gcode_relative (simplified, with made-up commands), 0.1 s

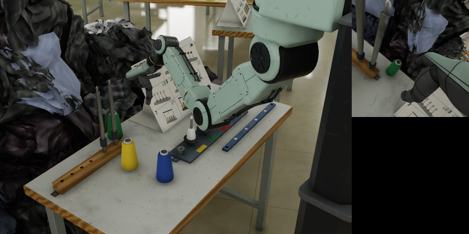R 762 -165 931, -1 0 -100, 97 25 -1, 62, tips 19 15 149, 31 97 150, 8 97 150, -13 49 79. Camera -336 761 1695, 60 -62 -51, -72 -69 -1

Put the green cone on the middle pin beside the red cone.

G91 G1 X13.4 Y18.1 Z-4.4 A0.2 B-0.2 C1.7 S62.6
